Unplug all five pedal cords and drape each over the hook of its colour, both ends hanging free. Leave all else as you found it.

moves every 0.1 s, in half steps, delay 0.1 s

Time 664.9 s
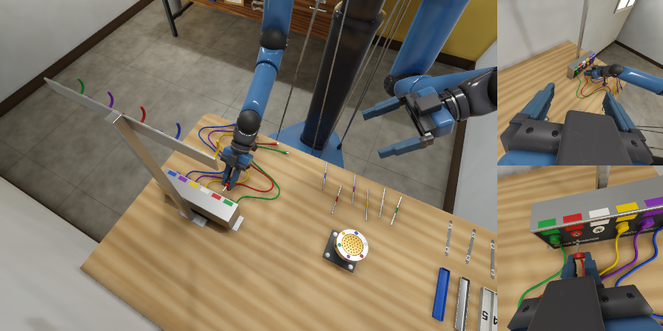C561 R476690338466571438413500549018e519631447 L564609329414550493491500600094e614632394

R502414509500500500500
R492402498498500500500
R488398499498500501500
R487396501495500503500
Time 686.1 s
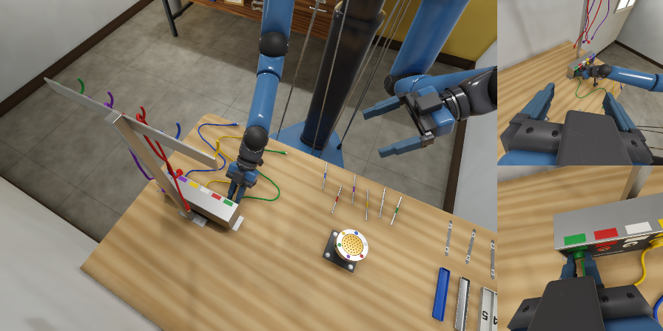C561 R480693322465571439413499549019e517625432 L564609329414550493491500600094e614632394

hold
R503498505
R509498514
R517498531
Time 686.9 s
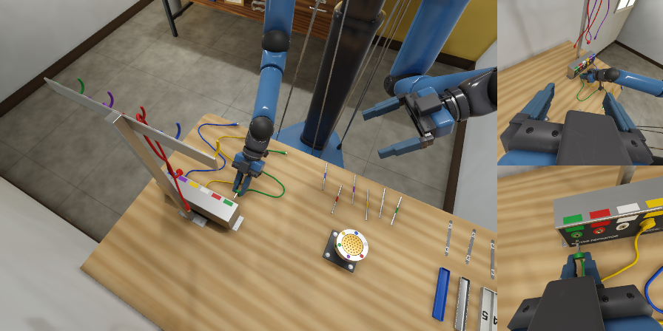C561 R486690332465571438413499549018e521629443 L564609329414550493491500600094e614632394

R493418521
R472410516498500500500
R452410520498500501500
R440414527497500503500
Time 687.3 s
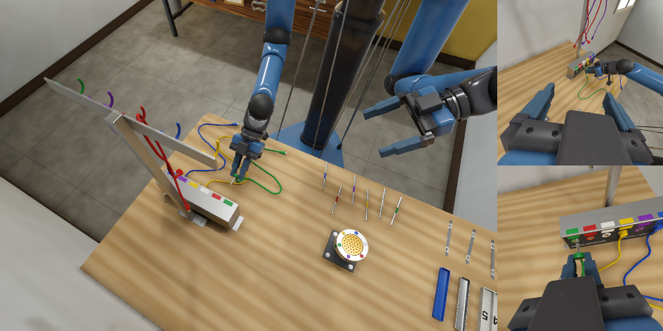C561 R483672337465570438413500549018e522632452 L564609329414550493491500600094e614632394

R437416531495500503500
R437418532
R437418531498500501500
R436418528495500503500
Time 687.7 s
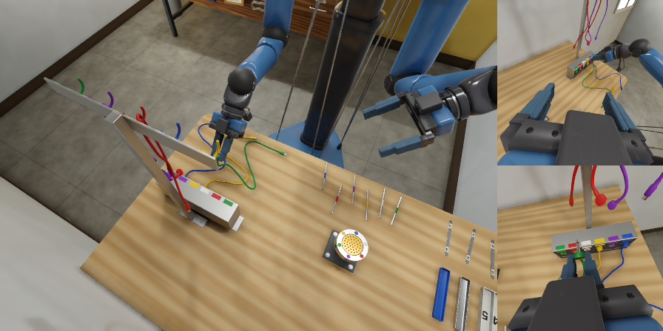C561 R471656343465568436412500548018e520632454 L564609330414550493491500600094e614632394

R436420528
R436420528497502503500
R435418530495502503500
R437418531
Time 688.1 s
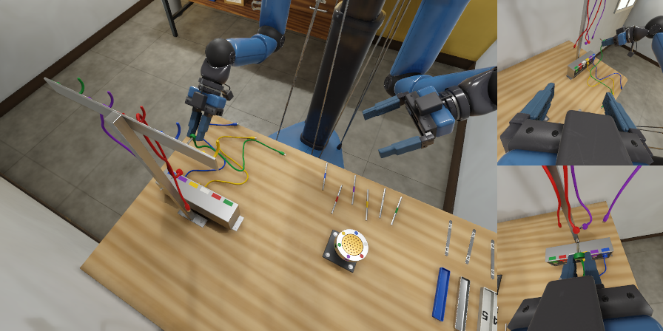C561 R455636351463565434413500549018e516631452 L564609329414550493491500600094e614632394

R437418531498500501500
R436420528497500503500
R436420528495500503500
R436418528
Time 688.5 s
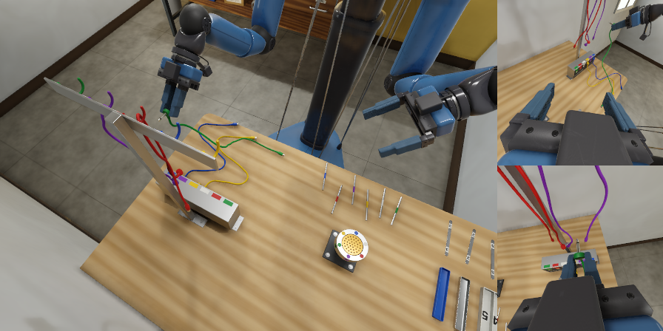C561 R441618357462563432413500549018e508629447 L564609329414550493491500600094e614632394

R438418529498500501500
R439416525495500503500
R443412515495502503500
R448408504497502503500
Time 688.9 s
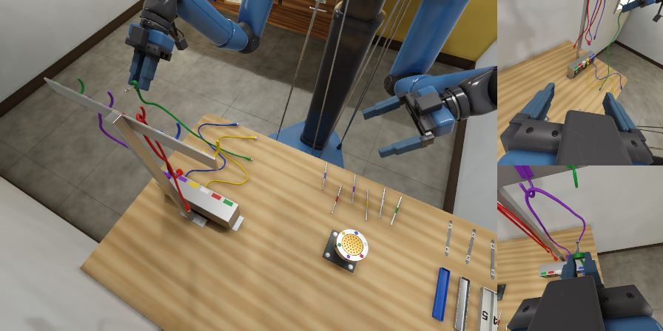C561 R428600363461560430413500548018e494623441 L564609329414550493491500600094e614632394

R453406491498500501500
R459404480496500501500
R468406470495500503500
R475412467
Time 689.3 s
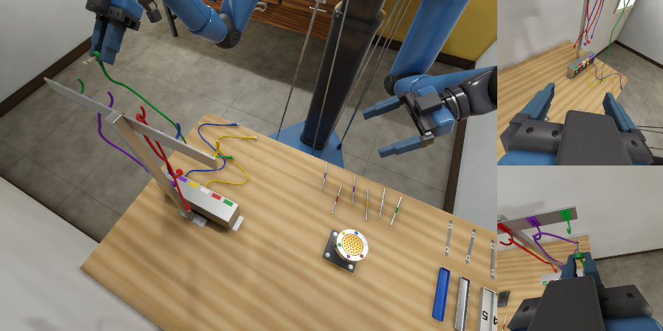C561 R418579360460558429413500549018e479612432 L564609329414550493491500600094e614632394

R484432474498500501500
R490454481
R496478491
R499494498
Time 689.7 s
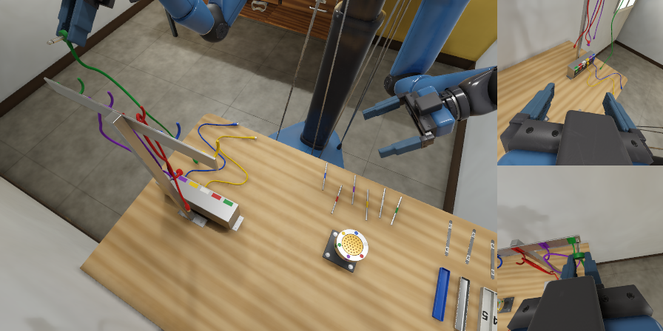C561 R414566355460556428413500549018e471601425 L564609329414550493491500600094e614632394

R500498500
hold
hold
hold
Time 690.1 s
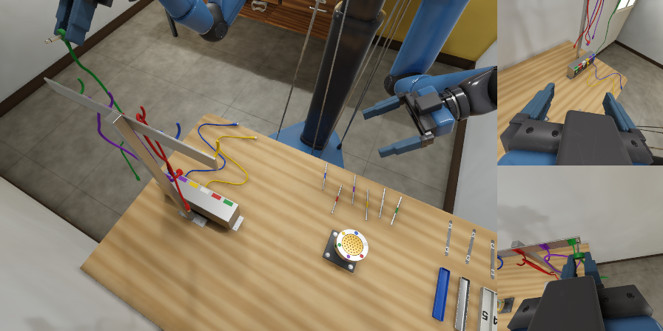C561 R414566355460556428413500549018e471600424 L564609329414550493491500600094e614632394

R490500481
R480498461
R480500446500498502500
R489500442501498504500
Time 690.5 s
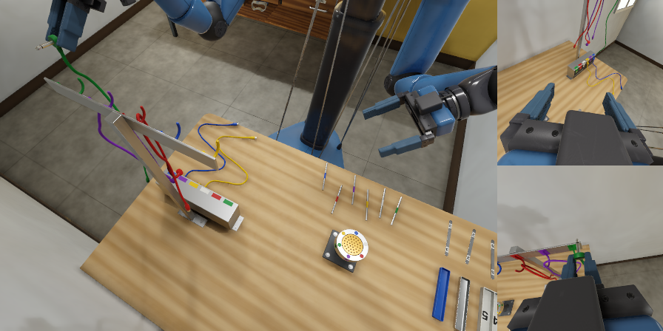C561 R411565349460556428412500548018e471598422 L564609329414550493491500600094e614632394

R515504452506494512500
R541506464508488516500
R554508472508486516500
R555506476508488516500
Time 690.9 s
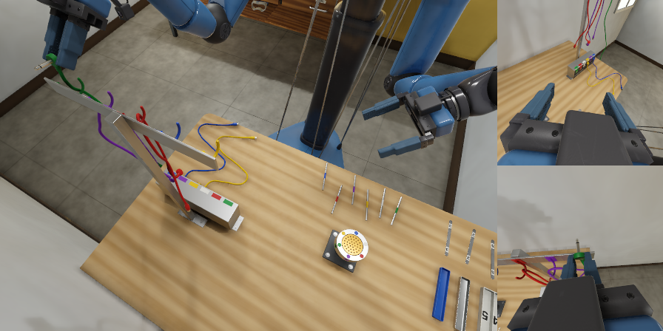C561 R414567340460556428410492544018e474597417 L564609329414550493491500600094e614632394

R556512482508488518500
R558518491508486520500
R565528505507484522500
R574538517506482526500
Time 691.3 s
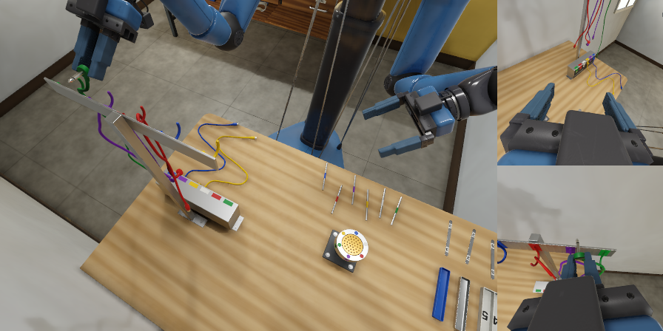C561 R428570336459555427409474532018e481602415 L564609329414550493491500600094e614632394

R581548523508482529500
R580556525508482527500
R581564523511482525500
R577574522511482525500
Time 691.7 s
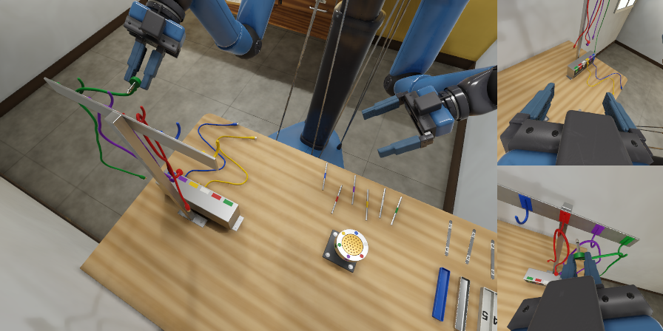C561 R442580341457551425413456520018e495615423 L564609329414550493491500600094e614632394

R571580521511482525500
R563584519513482526500
R543592516515482524500
R523600514517482523500
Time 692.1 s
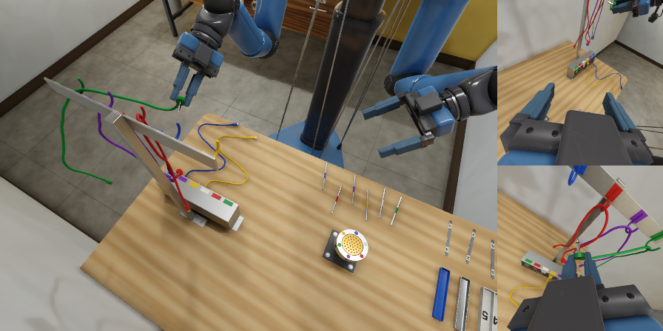C561 R459600345457549424424435502018e510627438 L564609329414550493491500600094e614632394

R500604510517482523500
R478604505518484521500
R459598501516486518500
R445590499515488514500
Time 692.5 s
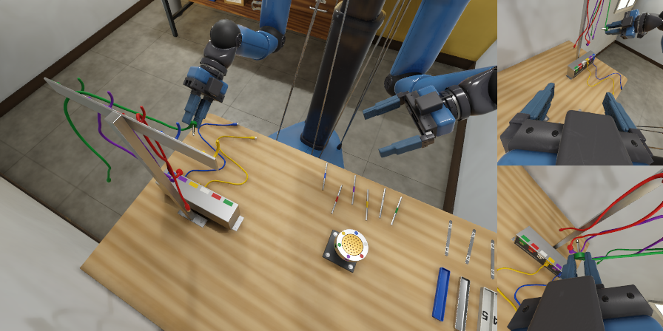C561 R458622347458551425437424484018e516631451 L564609329414550493491500600094e614632394

R431580498512490509500
R419568495510494502500
R411558494508498500500
R411552496508498500500
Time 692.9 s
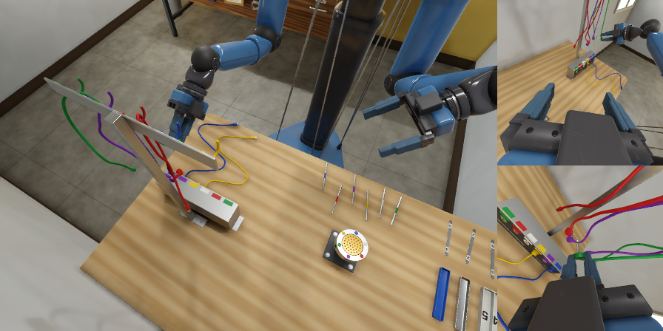C561 R442638346459555427443422474018e513631451 L564609329414550493491500600094e614632394

R425542497506498501500
R447528498504498499500
R473514500502500499500
R492504500
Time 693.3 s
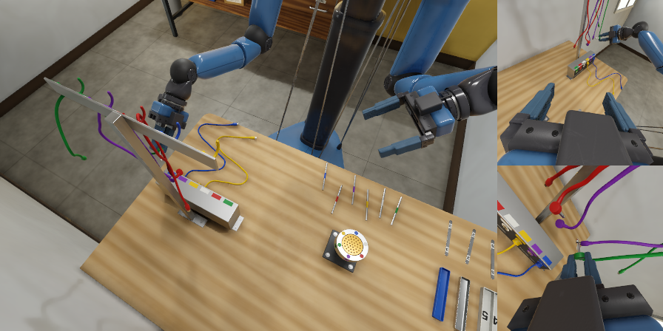C561 R427646345460557428444423470018e505628446 L564609329414550493491500600094e614632394

hold
hold
hold
R500502502502500499518
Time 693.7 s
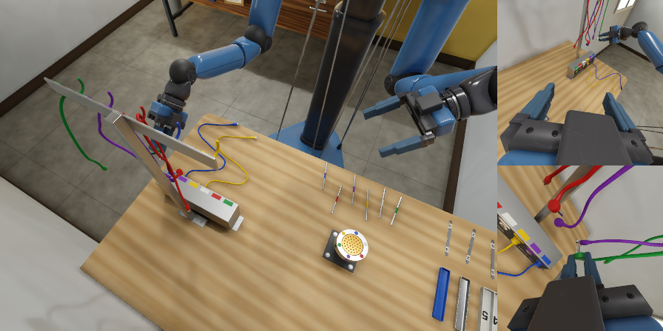C561 R427646346460557428445422470018e504628445 L564609329414550493491500600094e614632394

R501502504
R503502507500502498500
R504502509499502496500
R509500514497506493500
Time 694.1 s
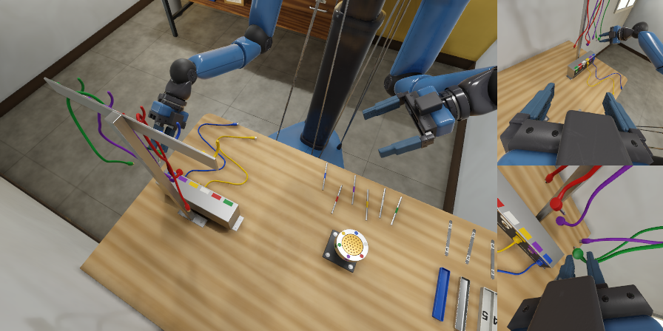C561 R428647347460557429444423470033e505628446 L564609329414550493491500600094e614632394

R511500521494512488500
R514504526493514484500
R516504530494516482500
R516510528494518480500
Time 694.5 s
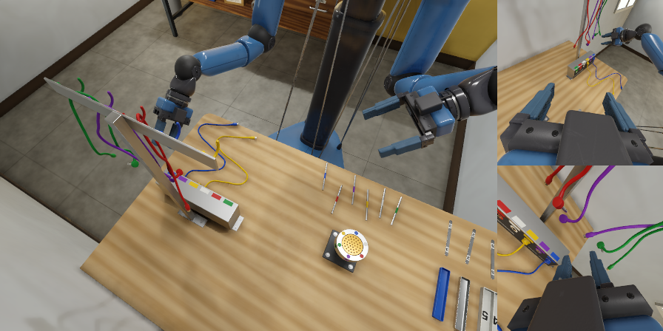C561 R431648352459559430434428478036e508629449 L564609329414550493491500600094e614632394

R515516524492518480500
R512528517493518478500
R507540512491520475500
R504550507491522475500
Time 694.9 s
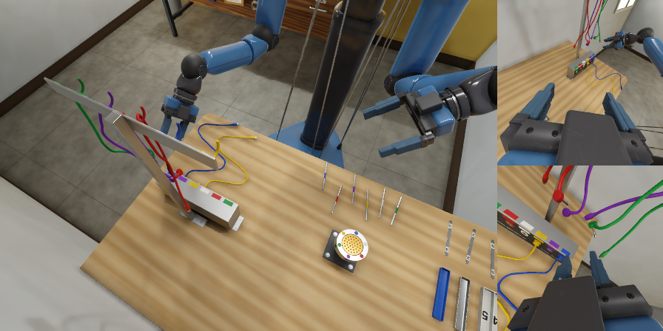C561 R434652356460561432421439492036e511631453 L564609329414550493491500600094e614632394

R503554503491522475500
R504556501492522473500
R503556503492524473500
R501556502489524475500
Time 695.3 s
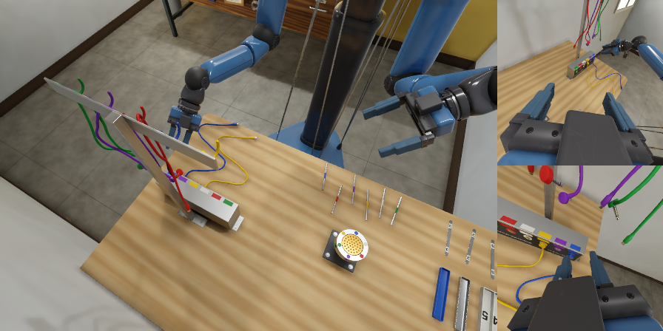C561 R434665357461565435411456510036e512631454 L564609329414550493491500600094e614632394

R502556500489522475500
R504554501492522473500
R504554501492522473500
R504554501491522475500
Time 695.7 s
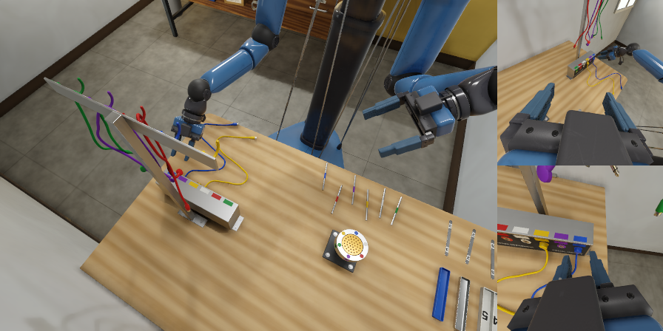C561 R435677357462568437407476529036e512631453 L564609329414550493491500600094e614632394

R502554500491522475500
R500548498491522475500
R499542494493520478500
R492530480495512486500
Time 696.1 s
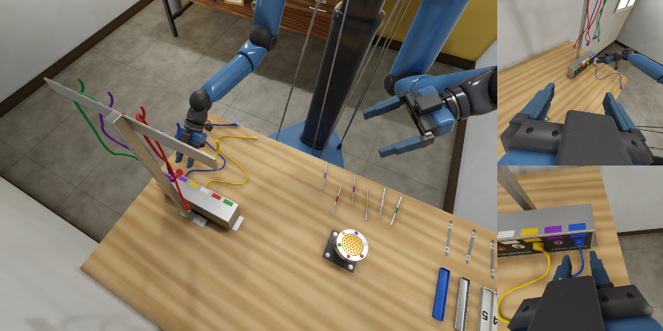C561 R435689357465570438411496546036e509630451 L564609329414550493491500600094e614632394

R483516467
R483508469
R487502476
R493498486
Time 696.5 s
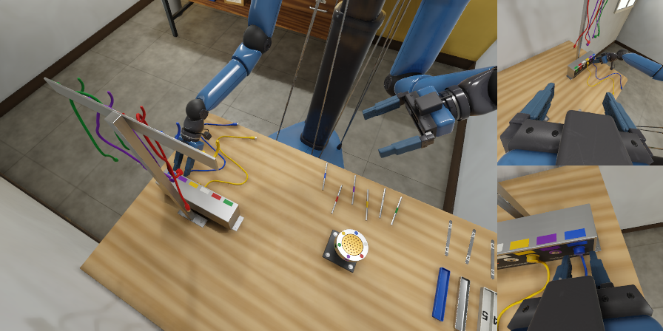C561 R432692351465571438413500549036e504627444 L564609329414550493491500600094e614632394

R497498495
R500500500
hold
hold
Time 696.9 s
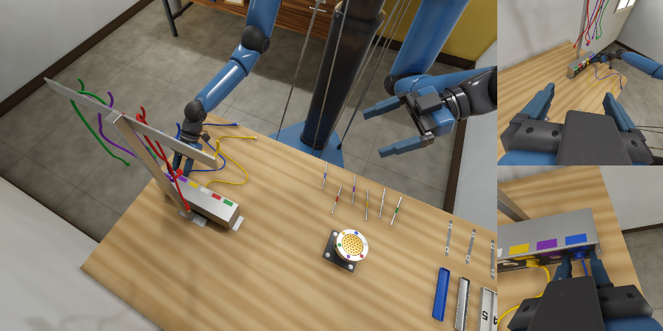C561 R431692349465571438413500549036e503626442 L564609329414550493491500600094e614632394

hold
R500500500500500500464
hold
hold
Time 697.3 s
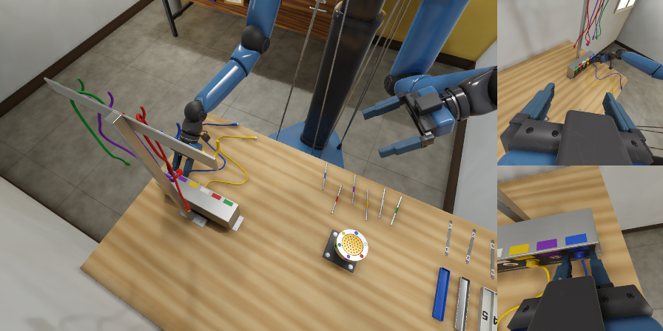C561 R431692349465571438413500549036e503626442 L564609329414550493491500600094e614632394

hold
hold
hold
hold
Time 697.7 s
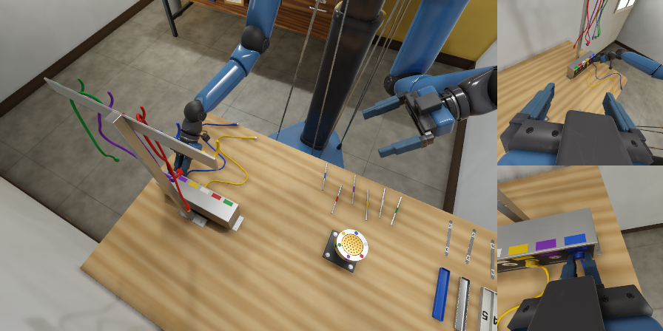C561 R431692349465571438413500549019e502626442 L564609329414550493491500600094e614632394

hold
R503500503
R509500514
R517500531
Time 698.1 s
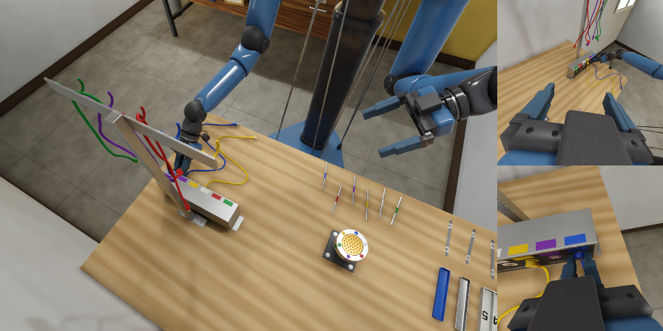C561 R431692349465570438413499549018e503626442 L564609329414550493491500600094e614632394

R531500552
R538488564
R536464558
R523434534
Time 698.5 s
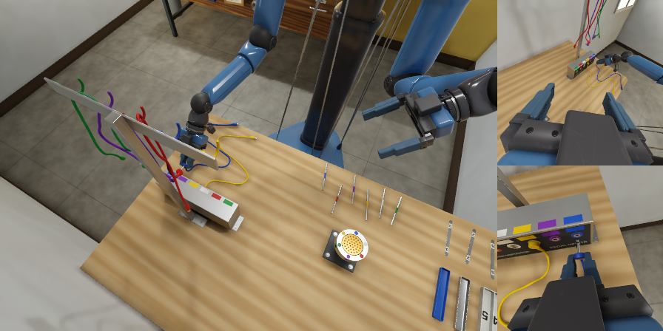C561 R437691359465571438413500549018e509630451 L564609329414550493491500600094e614632394

R517416508
R519406488498500500500
R529406474498500501500
R540408470496500501500
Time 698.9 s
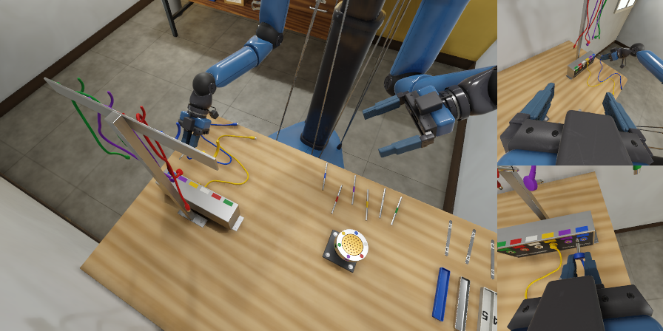C561 R442672361465570438413500549018e515632457 L564609329414550493491500600094e614632394

R546408470495500503500
R548408470495500503500
R546410470496500501500
R544412469496498501500
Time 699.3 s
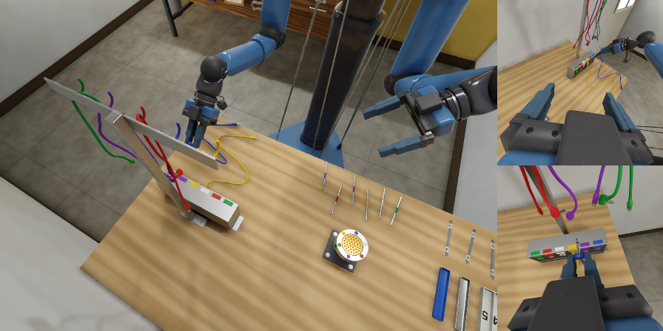C561 R452652354464567436413500549018e517632456 L564609330414550493491500600094e614632394

R545412467495498503500
R545412467495500503500
R546412470496500501500
R546410470496500501500
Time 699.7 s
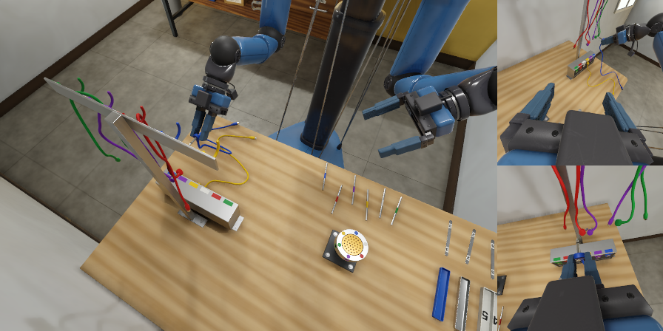C561 R462633347463565434413500549018e516631451 L564609329414550493491500600094e614632394

R546412470495500503500
R547412468
R547412468498500501500
R543410467495500503500
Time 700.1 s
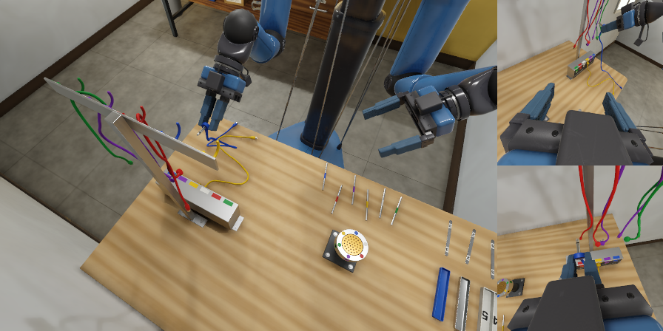C561 R472613340462562432413500549018e515628440 L564609329414550493491500600094e614632394

R535408465
R527406463496500501500
R516406459495500503500
R504408456495498503500
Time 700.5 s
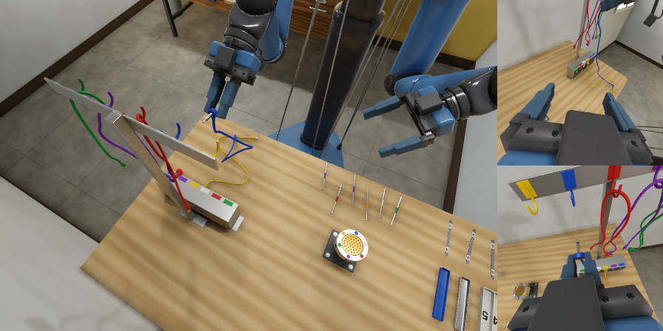C561 R479592332460559430413500549018e514621424 L564609329414550493491500600094e614632394

R492410453496498501500
R485420458496500501500
R485440468
R489460479498500501500
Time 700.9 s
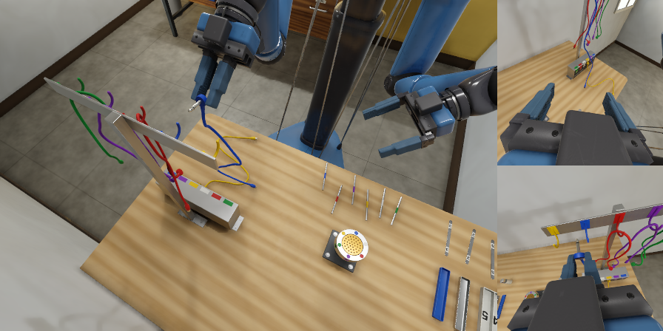C561 R477574322460557428413500549018e511609408 L564609329414550493491500600094e614632394

hold
R500494500
hold
hold
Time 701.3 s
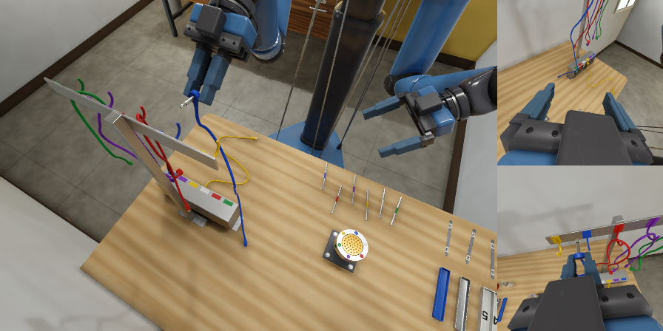C561 R476571320460556428413500549018e510605404 L564609329414550493491500600094e614632394

R500500500
R496500491
R486498472
R473496459
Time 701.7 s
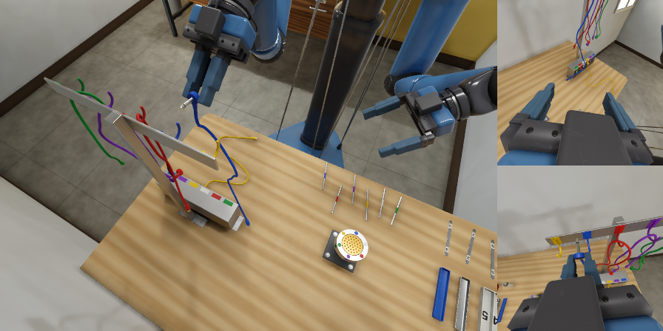C561 R475571319460556428413500549018e510605404 L564609329414550493491500600094e614632394

R463498456499502498500
R455498473496506493500
R450498503493510488500
R447496525489512485500
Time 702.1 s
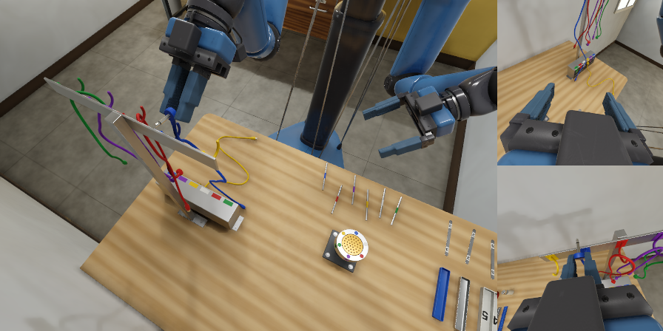C561 R467570311460556428414504551018e506600401 L564609329414550493491500600094e614632394

R447498533490512483500
R451500536490514483500
R456504539489514485500
R462512549488514483500
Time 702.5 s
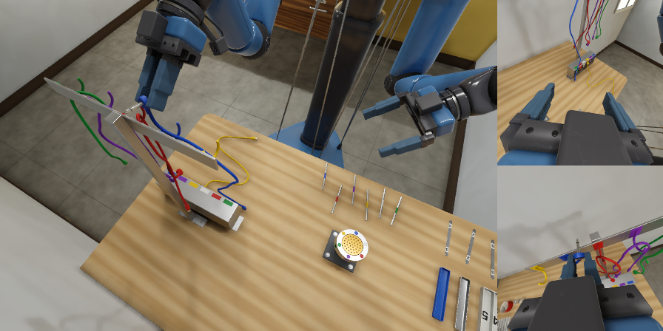C561 R456570318460556427421519558018e499602404 L564609329414550493491500600094e614632394

R470522565484516482500
R476534577482518479500
R479548581481518477500
R479558579483518477500
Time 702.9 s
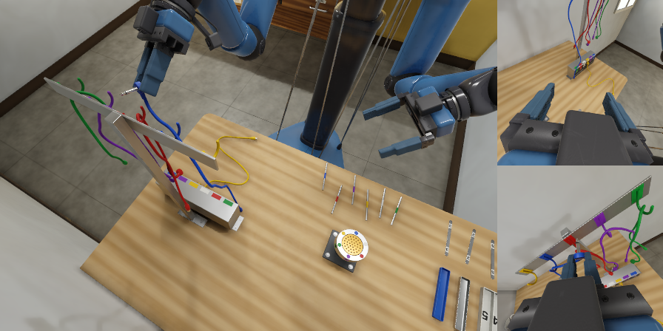C561 R450576333459552425433539564018e496610415 L564609329414550493491500600094e614632394

R480568575485518478500
R482574570485516478500
R483580566485516476500
R487586555486518474500
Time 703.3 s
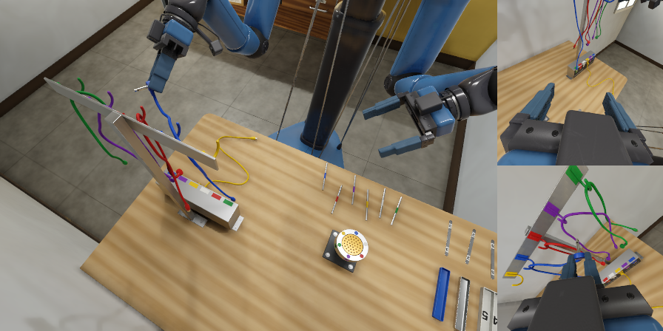C561 R446592349458549424450557565018e501622433 L564609329414550493491500600094e614632394

R496594536486518474500
R505600515489518475500
R511604496492516473500
R517602479493516476500
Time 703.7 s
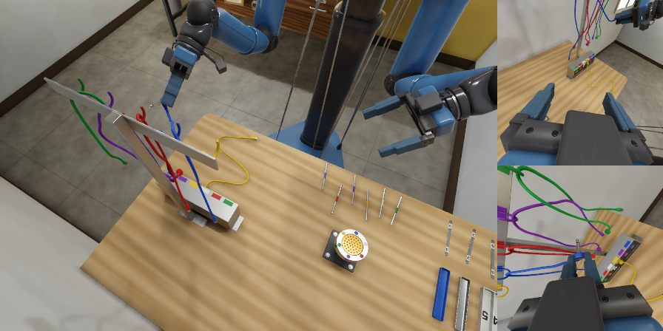C561 R445613355458550424472572563018e510630449 L564609329414550493491500600094e614632394

R523598462495514478500
R531588448498512481500
R538576435503508486500
R540566425504504491500
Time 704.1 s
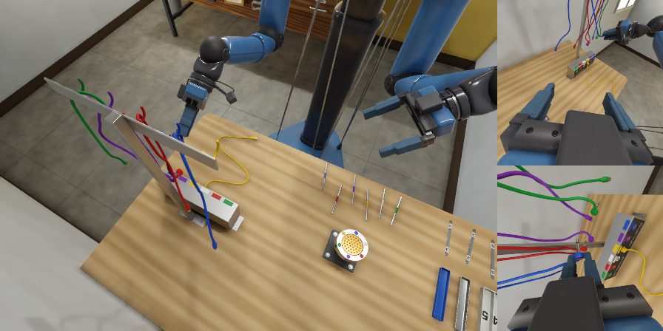C561 R451633346459553426490578562018e515631453 L564609329414550493491500600094e614632394

R543556420503502495500
R542548426503502495500
R532536442503502495500
R521522462
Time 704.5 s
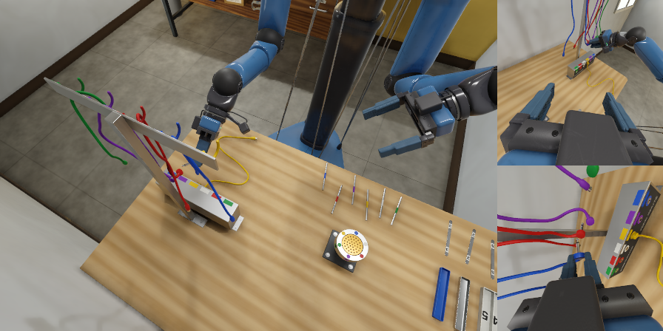C561 R460644330460556428496578563018e515629445 L564609329414550493491500600094e614632394

hold
R503502497
hold
hold
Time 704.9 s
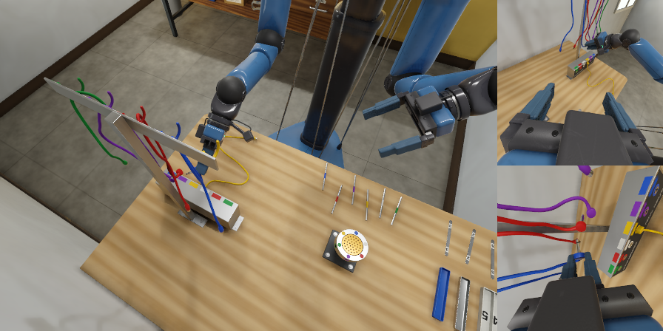C561 R461646327460557428496577563018e515628441 L564609329414550493491500600094e614632394

R502500500502500500518
R503502505
R504502507
R504500509502498500500
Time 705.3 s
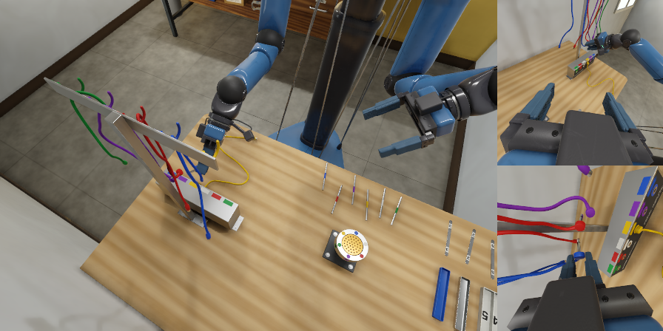C561 R462647327460558429496577564028e515629442 L564609329414550493491500600094e614632394

R507500514505494505500
R511502521508490510500
R516502528509486514500
R517506533511482515500
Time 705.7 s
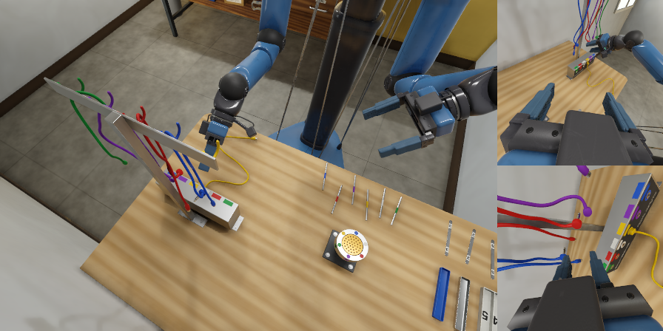C561 R464647331461559429489573567036e516630445 L564609329414550493491500600094e614632394

R512510529513482515500
R506518526512484517500
R501532523514482520500
R494542517516478520500
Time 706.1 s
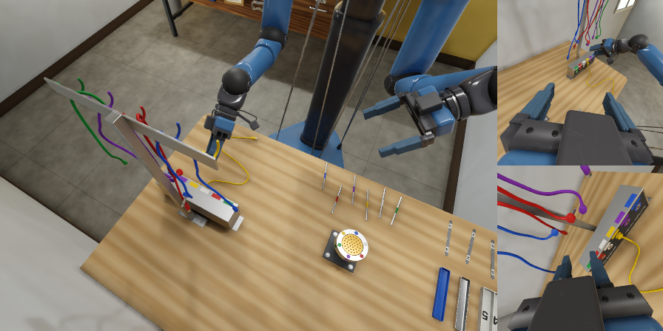C561 R466650338463560430470564571036e518631450 L564609329414550493491500600094e614632394

R489550514518476521500
R487556513518478521500
R485556511517478523500
R485556511517478523500
